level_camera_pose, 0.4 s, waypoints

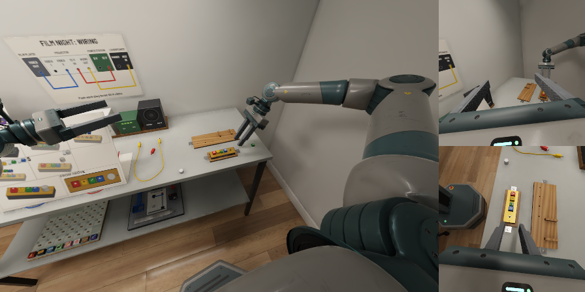R 95 479 541, -47 87 -14, -29 0 96, 39. L -367 250 433, 68 7 73, 73 -3 -68, 128. Camera 549, 0 69 72, 100 0 0
R524620385453587486471500596039 L408562358568507573573497432128

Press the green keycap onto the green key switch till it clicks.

R545622395455588486470500596039 L408563358
